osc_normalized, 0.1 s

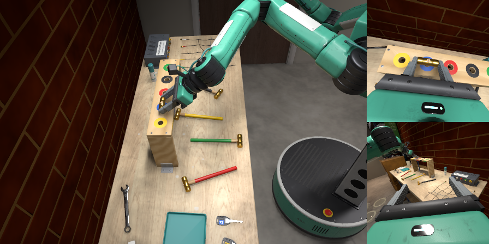R 645 -74 252, 3 100 -7, 100 -3 3, 110. L 519 652 218, 60 47 -65, 62 -79 0, 54. Camera -25 1051 906, 49 -42 -77, -74 -67 -10

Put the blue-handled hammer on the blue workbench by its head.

[0.002, 0.002, -0.001, 0.000, 0.000, 0.000, -1.00, -0.001, 0.004, 0.099, 0.000, 0.000, 0.000, 0.27]
